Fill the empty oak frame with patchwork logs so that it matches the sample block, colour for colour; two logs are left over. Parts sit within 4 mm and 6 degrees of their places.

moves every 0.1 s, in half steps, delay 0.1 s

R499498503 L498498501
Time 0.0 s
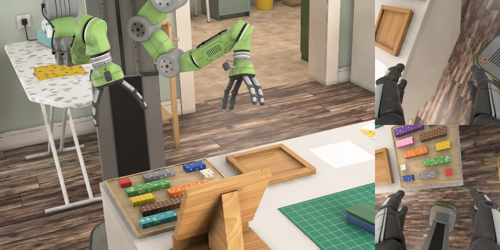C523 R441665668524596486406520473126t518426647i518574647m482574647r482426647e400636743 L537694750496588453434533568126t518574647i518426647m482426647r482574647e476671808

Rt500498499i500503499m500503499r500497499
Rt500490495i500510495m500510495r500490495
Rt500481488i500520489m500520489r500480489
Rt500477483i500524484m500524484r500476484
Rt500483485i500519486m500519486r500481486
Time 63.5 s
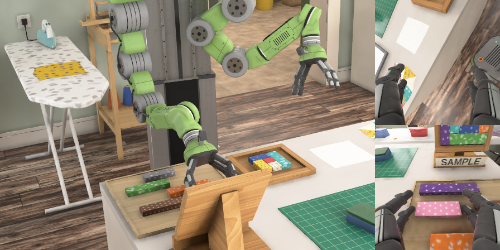C523 R507706624532553422407500463097t518444647i518557647m482556646r482443647e456689741 L600683749501588452427533559126t518574647i518426647m482426647r482574647e535669793

Rt500501500
Rt500498500i500499500r500501500
Rt500505501i500490501m500488501r500512501
Rt500514501i500478500m500476500r500524500
R498492501t500518500i500473498m500470498r500530498
R498480501t500495499i500509499m500501500r500499500
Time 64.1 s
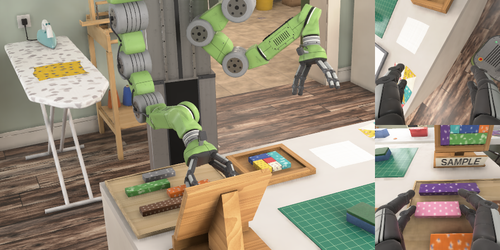C523 R507706624532553422407500463078t518450648i518545648m482553647r482447647e456689741 L600683749501588452427533559126t518574647i518426647m482426647r482574647e535669793

R505466504t500489499
R512460510i500519500
R531460520
R554464531
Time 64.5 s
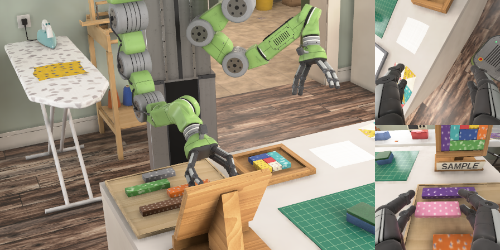C523 R508700624532553421407500463088t518447647i518551647m482555647r482445647e457688741 L600683749501588452427533559126t518574647i518426647m482426647r482574647e535669793

R570468540
R580478546m500499500
R586488548
R587492547r500502499
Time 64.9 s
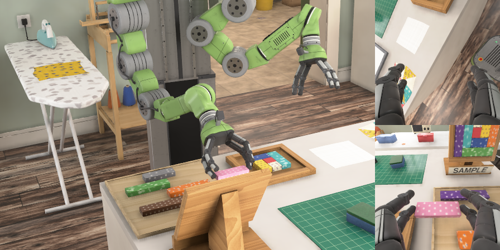C523 R522694632531553422407500463091t518446647i518554647m482555647r482445647e462686742 L600683749501588452427533559126t518574647i518426647m482426647r482574647e535669793

R588498549m500498500
R587506550
R583510547
R578514545
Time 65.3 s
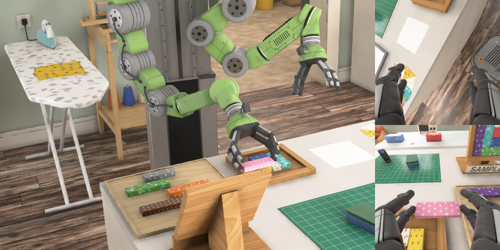C523 R541694642531553421407500463091t518446647i518554647m482555646r482445646e470685743 L600683749501588452427533559126t518574647i518426647m482426647r482574647e535669793

R565518538m500498500r500502501
R546524528
R525522518
R511510508m500498500r500503501
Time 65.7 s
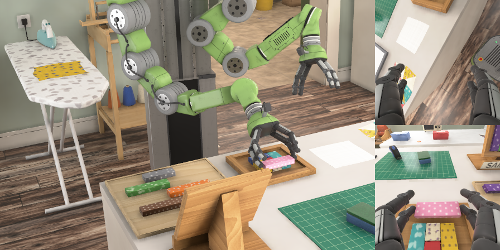C523 R555698650531553421407500463091t518446647i518554647m482555646r482445646e476683745 L600683749501588452427533559126t518574647i518426647m482426647r482574647e535669793

hold
Rm500497501
hold
Rr500503500
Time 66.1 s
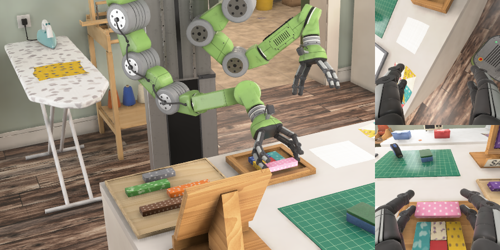C523 R557700650531553421407500463091t518446647i518554647m482555647r482445647e477683745 L600683749501588452427533559126t518574647i518426647m482426647r482574647e535669793

Rm500497500
hold
Rr500503500
hold
hold
R496498502
Rm500496500
R496498502
Rr500504500
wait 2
R497508504
R498516505r500504501
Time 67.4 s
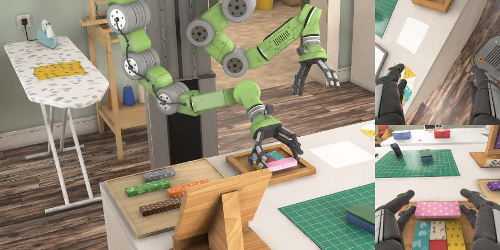C523 R557700651531553422407500463091t518446647i518554647m482554646r482446646e477683745 L600683749501588452427533559126t518574647i518426647m482426647r482574647e535669793

R495514507
R493506508
R497504506m500496501
R499506503
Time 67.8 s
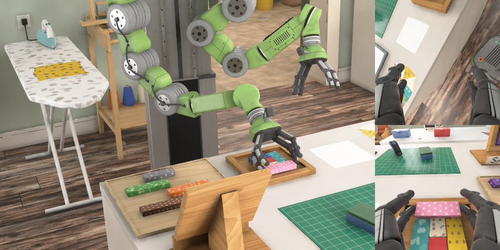C523 R556703652531553422407500463091t518446647i518554647m482554646r482446647e476684746 L600683749501588452427533559126t518574647i518426647m482426647r482574647e535669793

R498510501
R498510501
hold
hold
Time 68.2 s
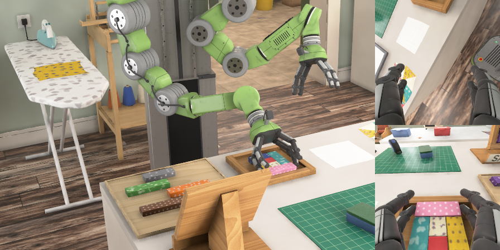C523 R556705652531553422407500463091t518446647i518554647m482554647r482446647e475685746 L600683749501588452427533559126t518574647i518426647m482426647r482574647e535669793

hold
Rt500494500i500506500m500502501r500498501
R498500501t500488500i500512500m500510501r500490501
Rt500485500i500516500m500517500r500483500
R498498501t500484498i500517498m500519497r500481497
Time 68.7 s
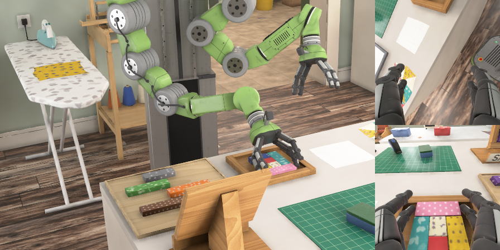C523 R556705652532553422407500463104t518440647i518560647m482558648r482442648e475685746 L600683749501588452427533559126t518574647i518426647m482426647r482574647e535669793

R496484502
R496470502t500493498
R487460497t500498499
R474456493503500501500t500499500
